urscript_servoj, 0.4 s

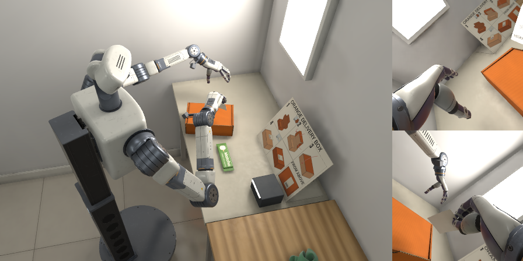R joints 27 18 -42 118 3 -50 12, 574 20 1036, 67 20 -72, 51 57 64, 0, tips 15 42 123, 20 54 124, 4 50 125, -13 48 122, -27 50 110. L joints 59 28 -39 52 85 -58 -48, 746 220 959, 16 -21 -96, -65 71 -27, 96, tips 15 10 123, 21 -102 125, 4 -105 125, -13 -105 122, -28 -103 103. Torso joints 741. Base. Camera -204 -844 2113, 40 54 -74, 80 -60 0
servoj([0.4763, 0.3098, -0.7286, 2.0520, 0.0569, -0.8666, 0.2070]) # right
rq_move(255) # right
set_thumb([0.015, 0.042, 0.123]) # right
set_index([0.020, 0.054, 0.124]) # right
set_middle([0.004, 0.050, 0.125]) # right
set_ring([-0.013, 0.048, 0.122]) # right
set_little([-0.027, 0.050, 0.110]) # right
servoj([1.0225, 0.4956, -0.6777, 0.9044, 1.4762, -1.0176, -0.8418]) # left
rq_move(0) # left
set_thumb([0.015, 0.010, 0.123]) # left
set_index([0.021, -0.102, 0.125]) # left
set_middle([0.004, -0.105, 0.125]) # left
set_ring([-0.013, -0.105, 0.122]) # left
set_little([-0.028, -0.103, 0.103]) # left
set_torso([0.741])
set_base([0.000, 0.000, 0.0000])

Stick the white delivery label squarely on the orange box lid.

servoj([0.5419, 0.3051, -0.8488, 1.7253, 0.2359, -0.3577, 0.1246]) # right
set_thumb([0.014, 0.054, 0.119]) # right
set_index([0.020, 0.048, 0.122]) # right
set_middle([0.004, 0.045, 0.122]) # right
set_ring([-0.013, 0.049, 0.122]) # right
set_little([-0.027, 0.049, 0.110]) # right
servoj([1.0216, 0.4964, -0.6775, 0.9070, 1.4762, -1.0175, -0.8400]) # left
set_index([0.021, -0.104, 0.125]) # left
set_base([0.000, 0.000, 0.0003])
